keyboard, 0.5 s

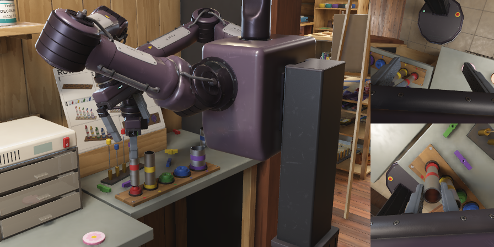R -163 502 1351, 1 100 0, -14 0 99, 28. L -142 352 1149, 37 93 5, -54 26 -80, 110. Base. Camera 654, 0 29 96, 100 1 0

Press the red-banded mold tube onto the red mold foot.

R> d1 f16 w1 x28
